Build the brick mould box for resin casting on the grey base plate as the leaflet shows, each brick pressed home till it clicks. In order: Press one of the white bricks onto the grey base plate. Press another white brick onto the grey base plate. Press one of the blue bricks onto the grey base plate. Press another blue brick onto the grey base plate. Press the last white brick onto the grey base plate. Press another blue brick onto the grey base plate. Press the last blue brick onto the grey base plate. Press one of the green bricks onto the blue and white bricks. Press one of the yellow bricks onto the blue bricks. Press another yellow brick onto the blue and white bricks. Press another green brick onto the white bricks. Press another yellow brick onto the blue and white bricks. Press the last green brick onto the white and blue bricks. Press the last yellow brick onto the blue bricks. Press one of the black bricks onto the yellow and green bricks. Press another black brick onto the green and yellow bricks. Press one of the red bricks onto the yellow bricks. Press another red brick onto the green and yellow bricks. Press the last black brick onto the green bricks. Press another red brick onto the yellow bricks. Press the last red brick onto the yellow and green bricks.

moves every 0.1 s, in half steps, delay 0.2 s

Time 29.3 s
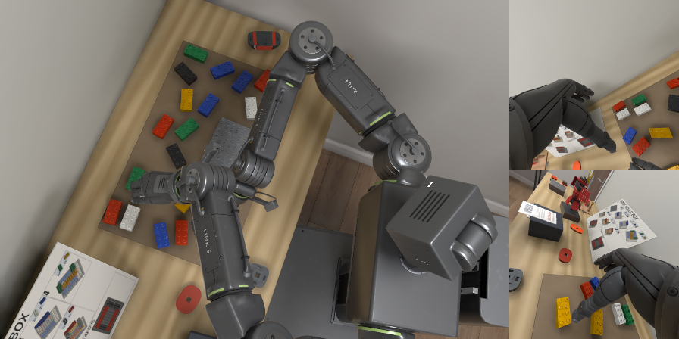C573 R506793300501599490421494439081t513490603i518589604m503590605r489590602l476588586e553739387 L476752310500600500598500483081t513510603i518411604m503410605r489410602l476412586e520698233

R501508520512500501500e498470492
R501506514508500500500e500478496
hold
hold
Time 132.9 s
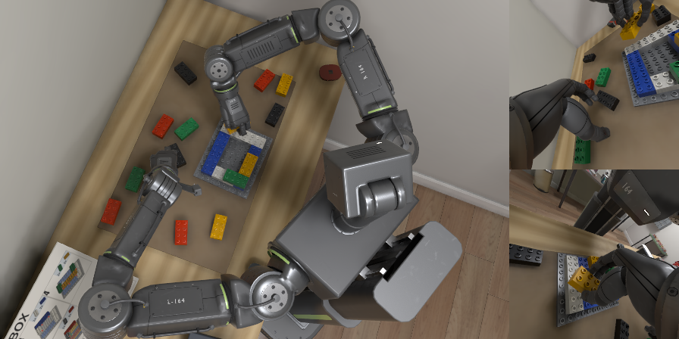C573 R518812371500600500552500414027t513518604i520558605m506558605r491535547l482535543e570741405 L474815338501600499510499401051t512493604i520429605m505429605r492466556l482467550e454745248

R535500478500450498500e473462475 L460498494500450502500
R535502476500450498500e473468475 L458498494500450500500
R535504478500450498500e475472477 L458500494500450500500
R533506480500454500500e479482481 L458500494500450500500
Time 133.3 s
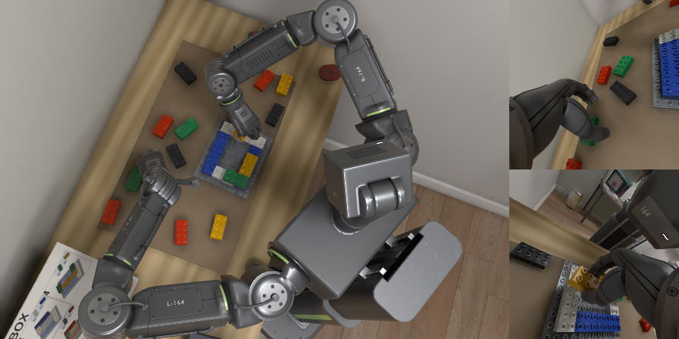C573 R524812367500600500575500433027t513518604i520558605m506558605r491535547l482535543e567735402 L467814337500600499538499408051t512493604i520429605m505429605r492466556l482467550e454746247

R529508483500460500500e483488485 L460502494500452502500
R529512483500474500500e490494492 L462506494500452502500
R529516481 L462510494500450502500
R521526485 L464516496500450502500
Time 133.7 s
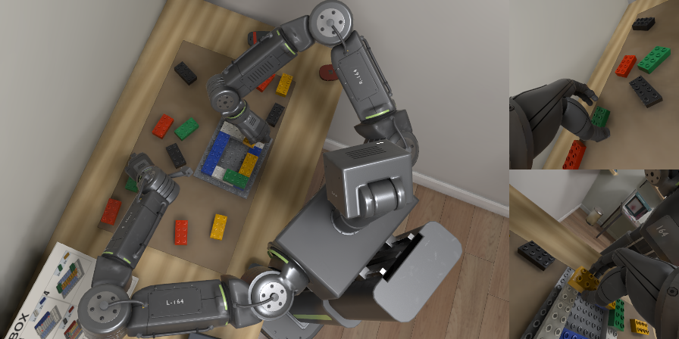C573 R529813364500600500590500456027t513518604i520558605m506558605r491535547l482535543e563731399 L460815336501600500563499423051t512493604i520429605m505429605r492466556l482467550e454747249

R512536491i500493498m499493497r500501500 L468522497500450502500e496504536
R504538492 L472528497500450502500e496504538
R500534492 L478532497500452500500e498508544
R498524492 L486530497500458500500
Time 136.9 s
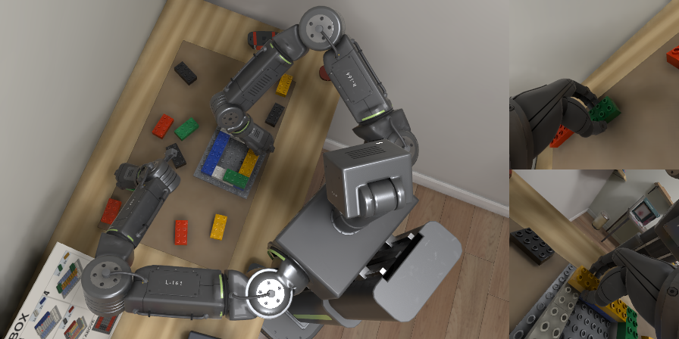C573 R532822360500600500593500462026t513519604i521558605m505558605r491536547l482535543e560736398 L450829336500600500595500468027t513482604i520442605m506442605r492466551l482466546e453754262

R504524498i497477491r500500499l500500499e490512498
R504524500
R502522498i496476491 Lr500499499l500499499
hold
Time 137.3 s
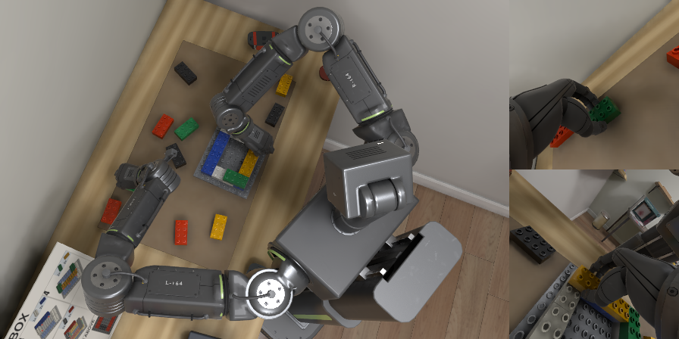C573 R532824360500600500593500462025t513520604i521557605m504557604r491536547l482535543e559736398 L450829336500600500595500468027t512482604i520442605m505442605r492466549l482466544e453754262

hold
hold
R500506498t503534486i496483494m501485495 Lr500499499
R500496498t501513498i498494499m500495499
R500494498t500499500i500501500m499500500 L502498500
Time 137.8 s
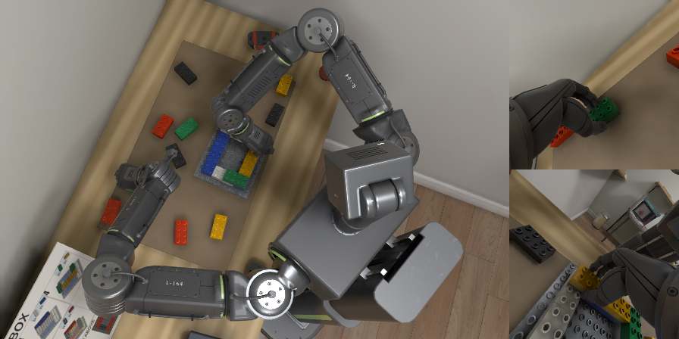C573 R532824360500600500592500462025t513519604i522556605m504556603r491536547l481535543e559737397 L450829336500600500595500468027t512482604i520442605m505442605r492466548l482465543e453754262

R500494498t500499500m499501500
R500490498t500498499i501501499m500501499
R500482498i500502500m500501500
R502464498t500494500i500505500m500505500r500499501l500500501e510476498 L502490498
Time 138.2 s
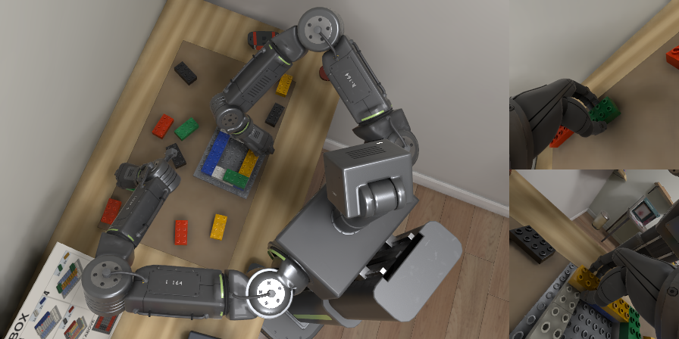C573 R532824360501600500593499462029t513517605i522559605m503558604r491536547l481535543e559736398 L450829336500600500595500468027t512482604i520442605m505442605r492465547l482465543e453754262

R502450502500502500500t500491500i499511500m501514501r500498503e516468499 L502480500
R504454508500514500500i499511500r500498505l501498504 L502462500
R507470514500526500500i498507500m501507501r500499504l501499503 L504450500500502500500
R511486521500538500500l501499505 L508438502500514500500
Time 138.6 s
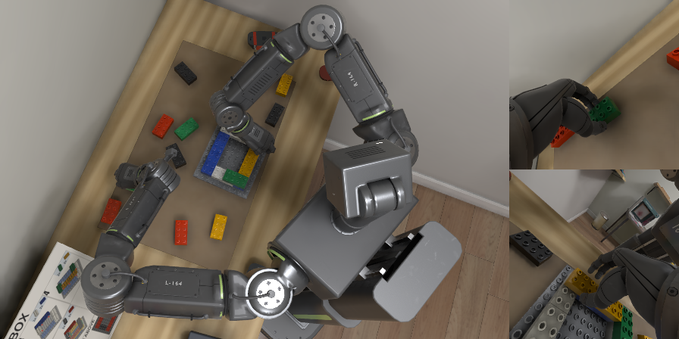C573 R532819360500600500592500462040t513512604i522564605m504564604r492535548l481535543e560733397 L450828336500600500595500468027t512482604i520442605m505442605r492465547l482465543e453753261

R513492525500544500500r500500502e545498524 L518436507500528500500e503464476
R515496527500548500500t499500500l500499503e549498524 L531438513500540500500
R515496529500550500500r500500502l500500501e551498522 L549448520500546500500
R515498529500550500500r500500502l500500501e557508527 L563464527500548500500
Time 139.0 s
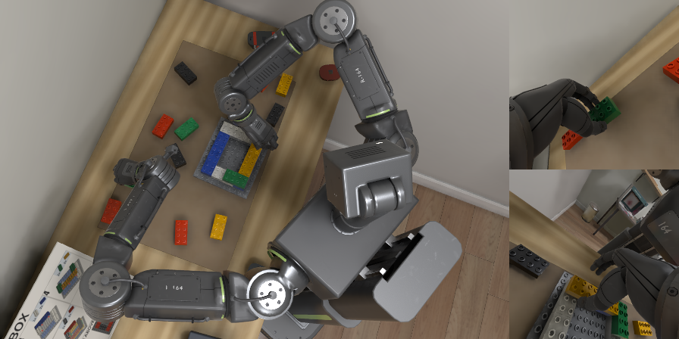C573 R533815363501600500584499445052t513507604i520571605m505571605r492534552l482533548e567731401 L451819336500600500593500462027t512482604i520442605m505442605r492465547l482465543e453749258

R515498529500550500500e563522531 L573480533500550500500
R515500529500550500500e567528531 L576490536500550500500
R515500529500550500500r500500501e573536531 L576496536500550500500
R515500529500550500500e573538527 L579498534500550500500
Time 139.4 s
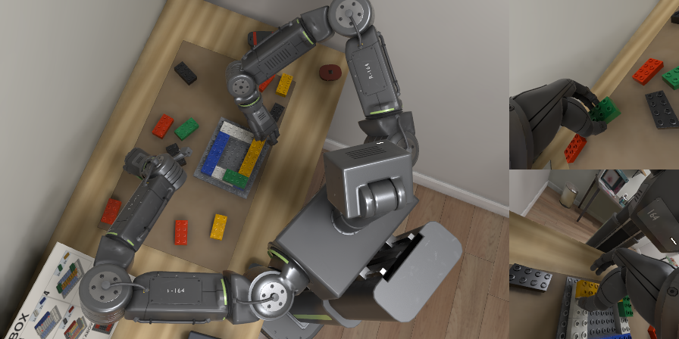C573 R535814368500600500565499424051t512507604i520571605m505571605r492534555l482533550e576732405 L460812341500600500579500439027t512482604i520442605m505442605r492465547l482465543e454744258

R515500527502550500500e573538523 L577498534500548500500
R515500527502550500500 L579500534500548498500
R513498527500548500500e569528513 L577500534500550498500
R513498529500548500500e572532511 L577500534502550498500
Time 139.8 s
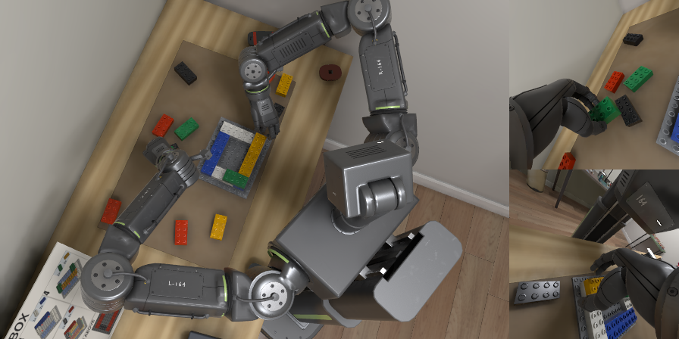C573 R537815373500600500540499408051t512507604i520571605m505571605r492534556l482533550e589738410 L473811347500600500558500419027t512482604i520442605m505442605r492465547l482465543e454743263

R513500529500550500500e568534507 L577498534502550500500
R515500529500550500500e572536505 L579498534502548500500
R515500527500550500500e566528501 L577498534500548500500
R515500527500550500500e564522497 L577498534500550498500
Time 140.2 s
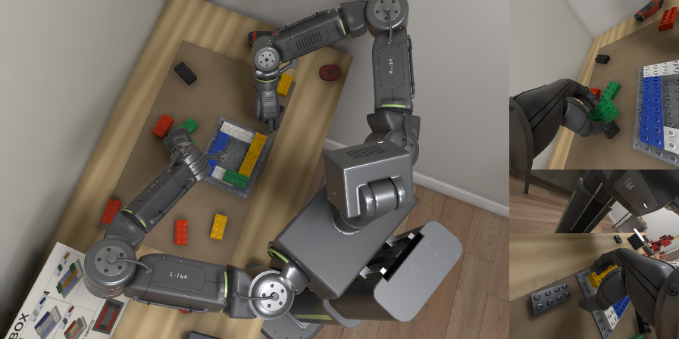C573 R539814378500600500512500401051t512507604i520571605m505571605r492534556l482533550e601743412 L485812353500600500532500405027t512482604i520442605m505442605r492465547l482465543e455743270

R513500527500550500500e560526495 L577500534500550498500
R513498527500550500500 L577500534502550498500
R513498527502548500500 L577498534502550500500
R513498527502548500500 L577500534502548500500
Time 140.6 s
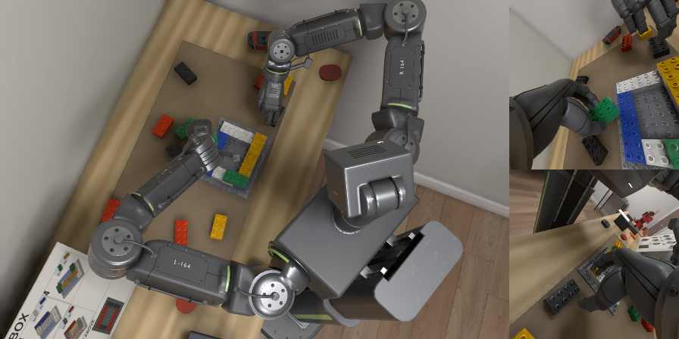C573 R542815383500600499482499402051t512507604i520571605m505571605r492534556l482533550e612747412 L498812359500600499504499400027t512482604i520442605m505442605r492465547l482465543e457741279

R513500527500550500500 L575502532500548500500
R513498527500550500500 L567506529500544500500e529490557
R513498527500550500500 L559510525500538498500e528496551
R513498527500550500500 L547514520502524498500e524502543
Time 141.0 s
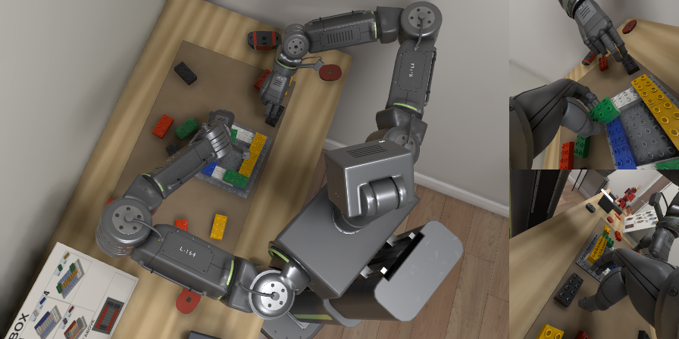C573 R544815388500600500455500411051t512507604i520571605m505571605r492534556l482533550e622750410 L511812365500600500476500403027t512482604i520442605m505442605r492465547l482465543e460740289

R513498525500550500500 L539518514e518510535
R513498527502550500500 L526528507500504500500e511520527
R513498527502550500500 L514536501
R513498527502548500500 L508536496
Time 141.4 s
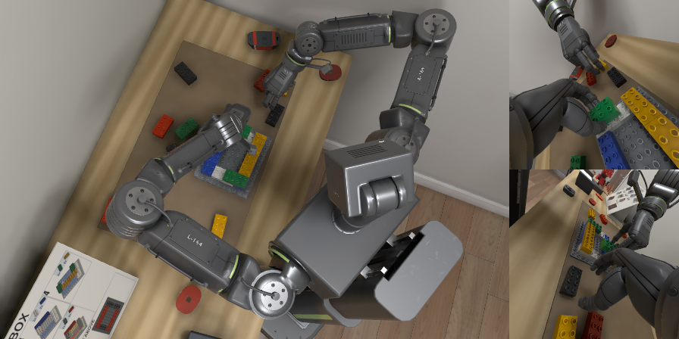C573 R546815393500600499431500427051t512507604i520571605m505571605r492534556l482533550e631752407 L520814370500600500460500409027t512482604i520442605m505442605r492465547l482465543e465740297

R513500527500548500500 L506532494502500500500
R513502525500550500500 L508524494
R513504525500550500500 L508516494
R511506525500550500500 L506508494
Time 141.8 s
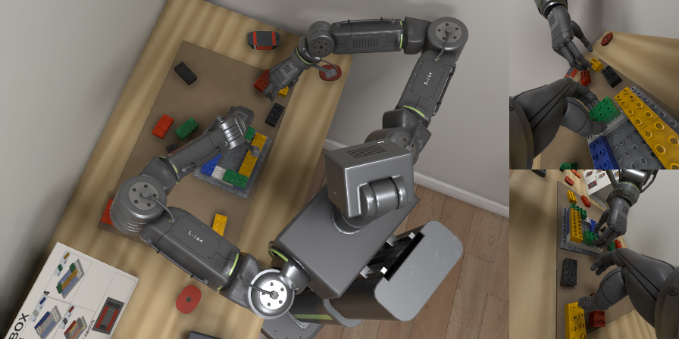C573 R548815398500600500413500450051t512507604i520571605m505571605r492534556l482533550e638755403 L522820370500600499459500409027t512482604i520442605m505442605r492465547l482465543e465745299

R511508525500550500500
R511510525502550500500
R511512521502546500500
R507510514502532500500
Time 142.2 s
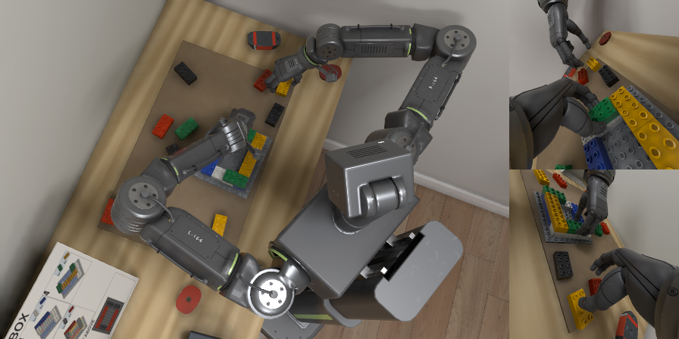C573 R550816402500600499403500477051t512507604i520571605m505571605r492534556l482533550e644757400 L523822370500600500459500409027t512482604i520442605m505442605r492465547l482465543e465747300

R504504504500518500500
hold
R500498498
hold
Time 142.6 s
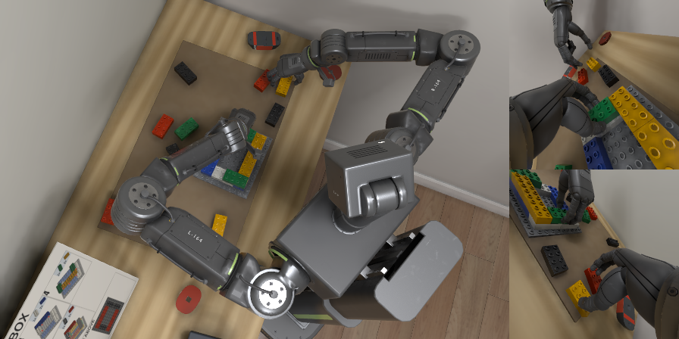C573 R551818406500600500400500498051t512507604i520571605m505571605r492534556l482533550e646759398 L523822370500600500459500409027t511482604i520442605m505442605r492465547l482465543e465747300

hold
R502506504500516500500
R506516508500532500500
R508522510502544500500
R506524508502546500500
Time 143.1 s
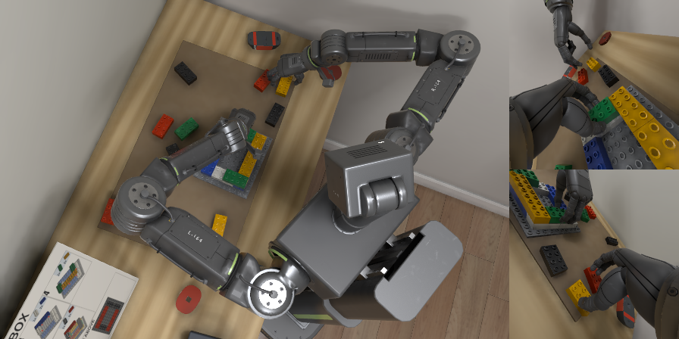C573 R551818406500600499400500501051t512507604i520571605m505571605r492534556l482533550e647759398 L523822370500600500459500409027t511482604i520442605m505442605r492465547l482465543e465747300

R504522506502542500500 Lt503484496i500507499m500508497r499499499
R502518502500534500500
R500510500
hold
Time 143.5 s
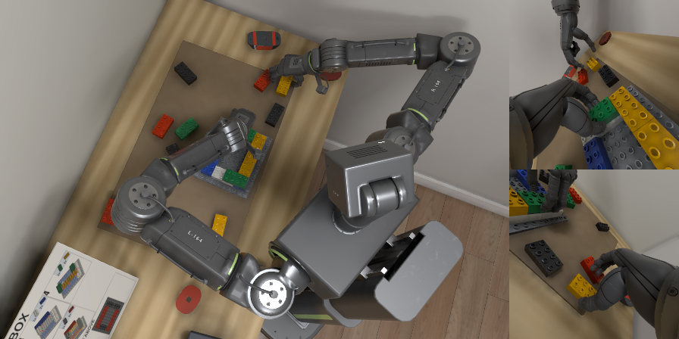C573 R552822408500600500403500526051t512507604i520571605m505571605r492534556l482533550e647760398 L523822370500600500459500409027t512482604i520442605m505442605r492465547l482465543e465747300

hold
hold
hold
R498516494t500506500i500495500m501495500 L498500496500498500500
R496532492500502500500 L496498494500496500500
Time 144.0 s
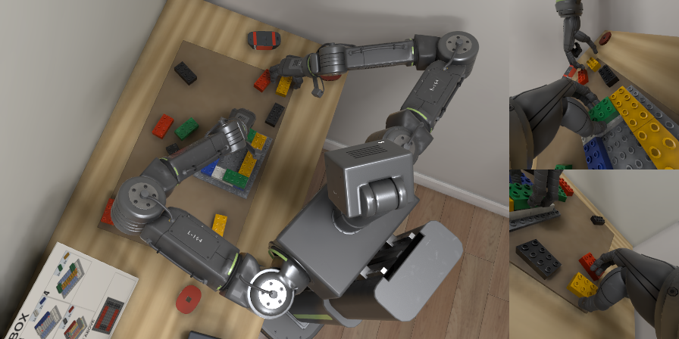C573 R552823408500600500406500534051t512507604i520571605m505571605r492534556l482533550e647760398 L523822370500600500459500409027t512482604i520442605m505442605r491464547l482465543e465747300

R496534492t500506500i500495500m500495500 L496500494500494500500
R498526494t500505500i500495500m500495500 L496502494
Ri500495500m500495500 L500504496
Rt500504500i500495500m500495500 L500504496500500500500
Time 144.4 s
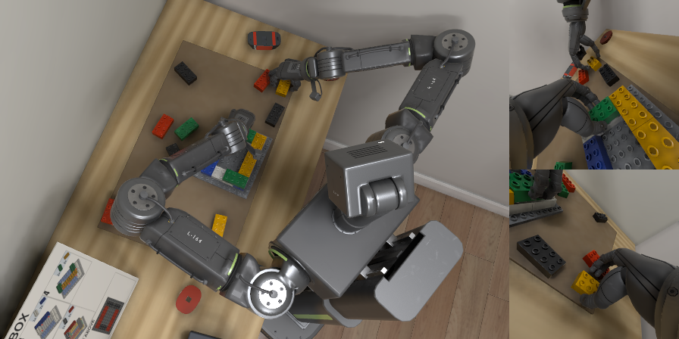C573 R552828408500600500406500535041t512513604i520566605m505566605r492534556l482533550e645760399 L523822369500600500461500408027t513482604i521442606m505442605r491464547l482465543e465747299

Ri500495500m500495500
Rt500503500i500495500m500495500
Rt500503500i500495500m500495500
Rt500499500i500499500m500499500
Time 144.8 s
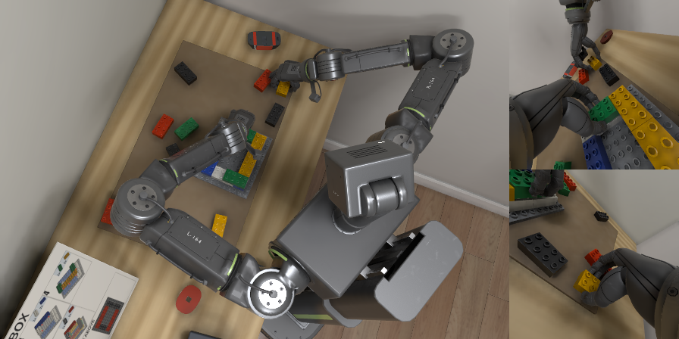C573 R552829407500600500406500535031t512517604i520560605m505560605r492534556l482533550e644760400 L523822369500600500461500408027t513481604i521442606m505442605r491464547l482465543e464748299

Rt501505499i500498499m500498499r500500499
Rt501512498i499496499m500496498r500500498l500500498
Rt501516497i499494499m500494498r500500497l501500498
Ri499494499
Ri499491498m499492498r500500498l501501498
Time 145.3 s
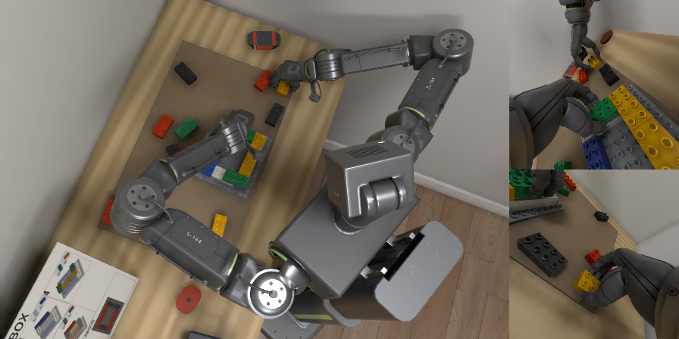C573 R552829407500600500406500535028t513517604i520558605m505558605r492534555l482533550e644760400 L523822369500600500461500408027t513481604i521442606m505442605r491464547l482465543e464748299

Rt501514497r500500498
Rr500500498l500500498 L500506496t503474492i498513496m499514495r500500501
Ri499492498r500500498l500500498 L500512496t505461481i497521492m499520490
L500516496t506457478i497523491m499522489
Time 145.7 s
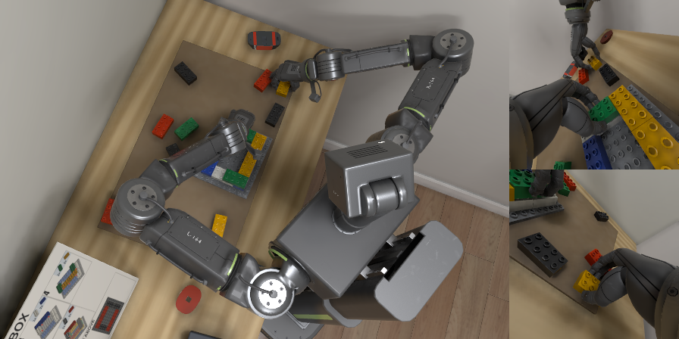C573 R552829407500600500406500535027t513518604i520558605m505558605r492534552l482534547e644760400 L523822369500600500461500408027t513481604i521442606m505442605r491464547l482465543e464748299

Rr500500498l500500498 L500522496t506457477m500523489
L500526498r500500499
L498528498i494522491m503522490
Rr500501499l500501499 Lt507456477
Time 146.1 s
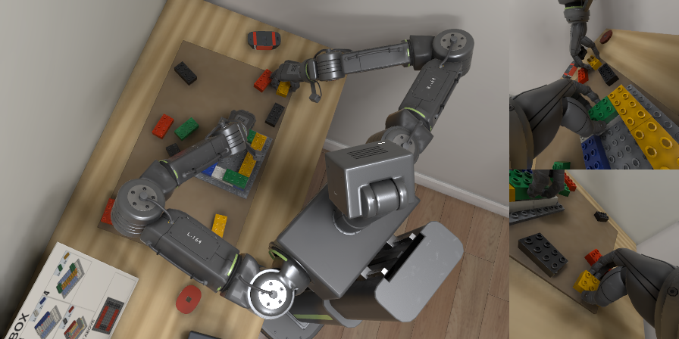C573 R552829407500600500406500535027t513518604i520558605m505558605r492533550l482534545e644760400 L523823369500600501461501408025t512481604i523444605m500443604r491464548l482465543e464749299

L498520496
hold
hold
Rr500501499l500501499
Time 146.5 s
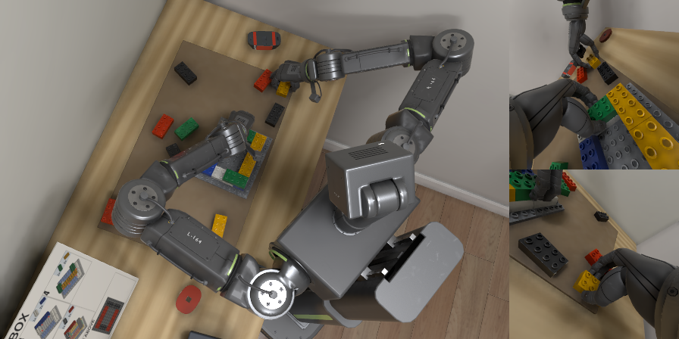C573 R552829407500600500406500535027t513518604i520558605m505558605r492534548l482535544e644760400 L523824369500600501461501408025t512481604i519444605m507444604r491464547l482465543e464750299

hold
Lt504465486i498517494m498516493
L500506498t501487497i500506498m499506498
L502500498t500501500i500499500m500500501
L502498498t500501500i500499500m500499500
L502496498t500501500i500498500m500498500
L500490498t500501499i500498500m500498499
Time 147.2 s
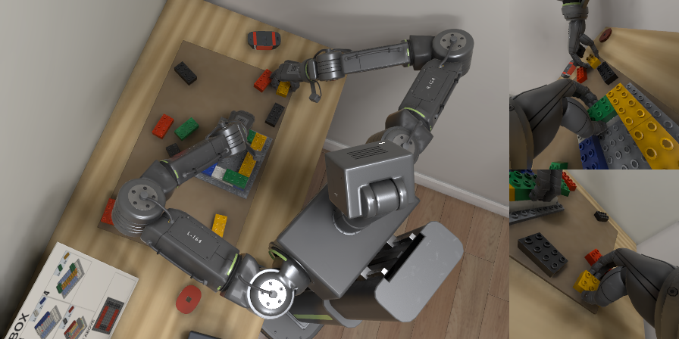C573 R552829407500600500406500535027t513518604i520558605m505558605r492535547l482536543e644760400 L523824369500600500461500408027t512483604i520443605m507443604r491464547l482465543e465750300

L500480498t501505499i500494500m500495500r500501501l500500501
L500460498t501509500i500489501m500489501r500502503l500501503
L496444496500498500500t501509501i500489501m499489501r500501505e504450492
Rt500515496r499501499 L484448497500488500500t500505500r500501503l501501504
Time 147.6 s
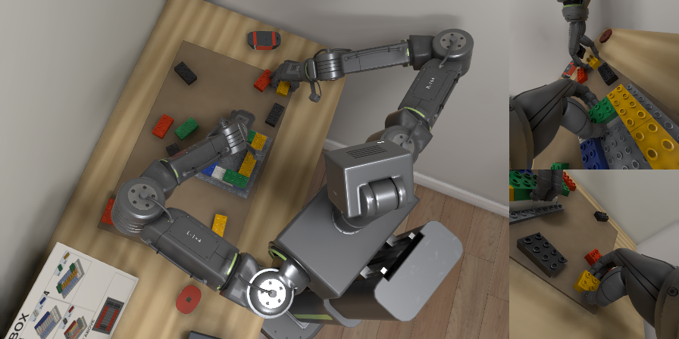C573 R552829407500600500406500535027t513518604i520558605m505558605r492535547l482536543e644760400 L523823369500600500461500408033t512486604i519440605m507440604r491464547l482465543e465749299

L468464500500476500500t500501500m499497500r500500502l500500503
L454482502500464500500t500499500m499499500r500500502
L444492505500456500500
L438496505500454500500r500500502l501500501
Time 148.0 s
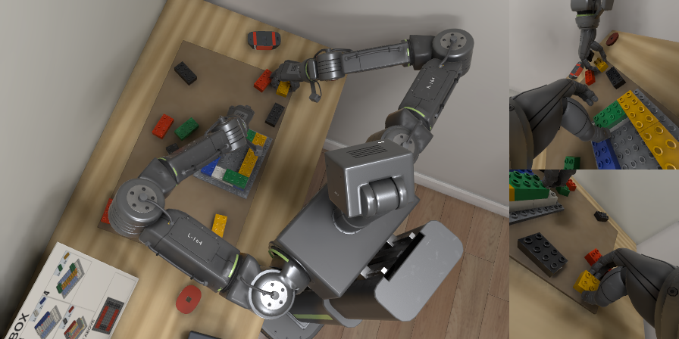C573 R552829407500600500406500535027t512518604i520558605m505558605r491536547l482536543e644760400 L521815369500600500467500406052t513494604i519429606m506429605r491466551l482466547e464742297

L438498505500452500500r500500502
L438498503500452500500
L438500503500452500500r500500502
L436500503500452502500l500501501e494500490
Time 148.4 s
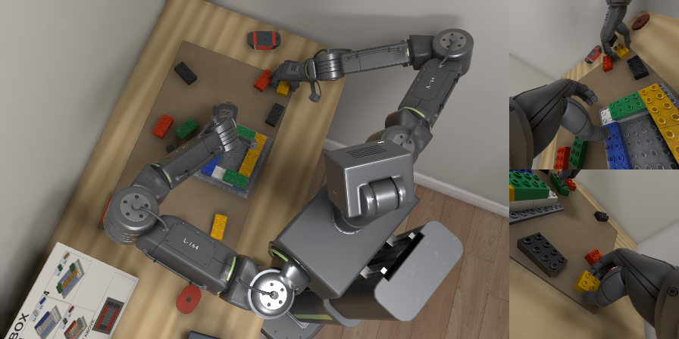C573 R552829407500600500406500535027t512518604i520558605m505558606r491536547l481536543e644760400 L511814371500600500492500400051t512493604i519429606m505429605r491466554l482466549e462744294

L436500505500454502500
L438500505500454502500
L438500505502452502500
L440508503502452500500
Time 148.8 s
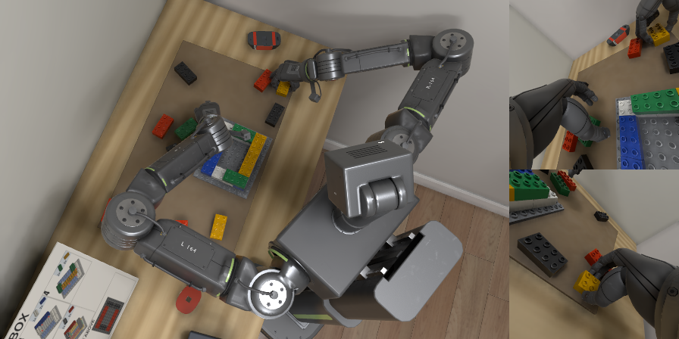C573 R552829407500600500406500535027t512518604i520558605m505558606r491536547l481536543e644760400 L500815371501600500519499402051t512493604i519429606m505429605r491466556l482467550e461745291

L442516503500452500500
L448528504500452500500
L456536504500454502500e505524518
L470540501500462502500e507524520
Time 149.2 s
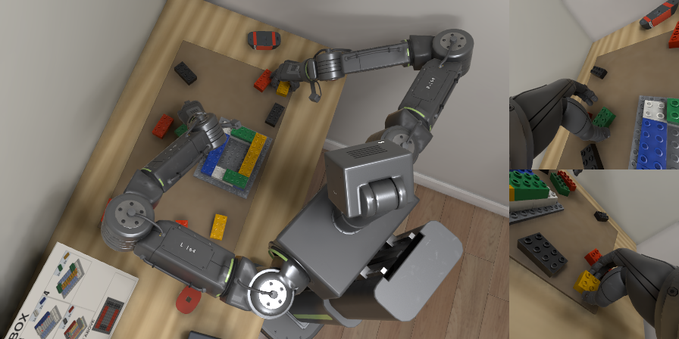C573 R552829407500600500406500535027t512518604i520558605m505558606r491536547l481536543e644760400 L490816373501600500546500411051t512493604i519429606m505429605r491466556l482467550e460747291

L482534499500470502500e511520525
L492522498
L498510498502490500500
hold
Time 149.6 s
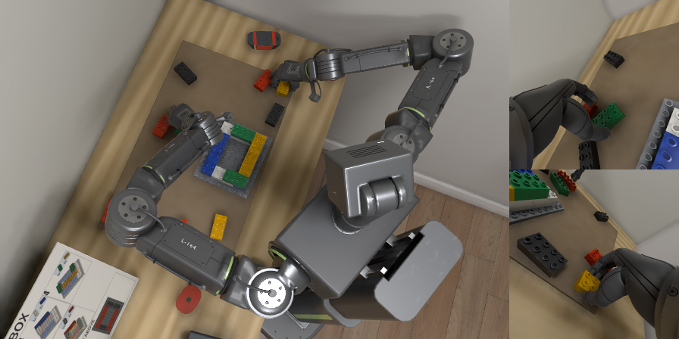C573 R552829407500600500406500535027t512518604i520558605m505558606r491536547l481536543e644760400 L484822373500600500565500424051t512493604i519429606m505429605r491466556l482467550e461751294

hold
hold
hold
hold
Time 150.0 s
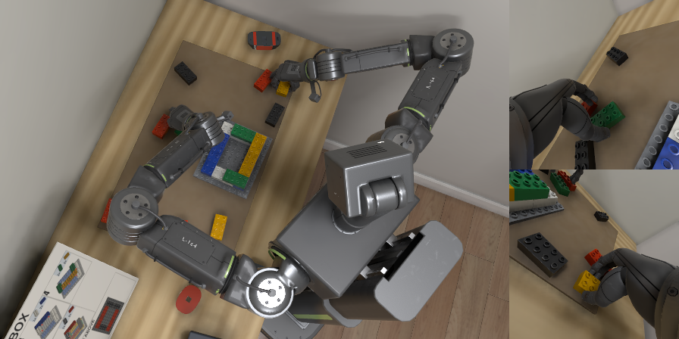C573 R552829407500600500406500535027t512518604i520558605m505558606r491536547l481536543e644760400 L483823373500600501568500427051t512493604i519429606m505429605r491466556l482467550e462752295

L500500496
L498500496
hold
hold
L500498496
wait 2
L500516498498502500500t500497500i500501500m500503500
L500532498t500494500i500503500m500505500
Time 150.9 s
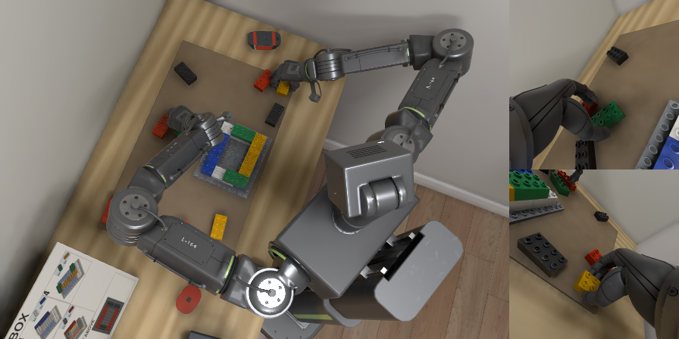C573 R552829407500600500406500535027t512518604i520558605m505558606r491536547l481536543e644760400 L483823373500600501568500427051t512493604i519429606m505429605r491466556l482467550e462752295

L500536498m500505500
L500526498t500495500i500504500m500505500
L500512498t500496500i500504500m500505500
Lt500496500i500505500m500505500
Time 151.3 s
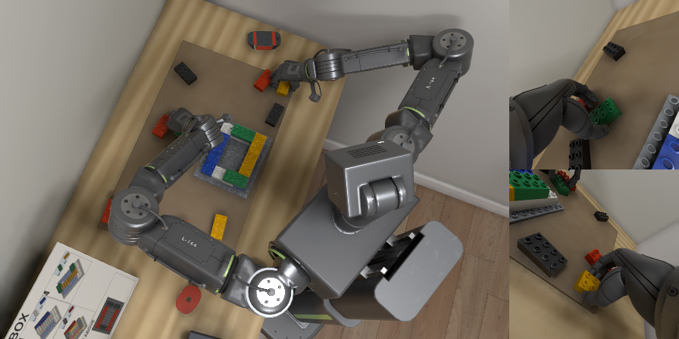C573 R552829407500600500406500535027t512518604i520557605m505558606r491536547l481536543e644760400 L483828373500600499568499427043t513488604i519432606m505434605r491466556l482467550e462754296

Lt500496500i500505500m500505500
Lt500496500i500506500m500505500
Rt502515497m500492497 Lt500496500i500506500m500505500
Lt500501500i500507500m500501500
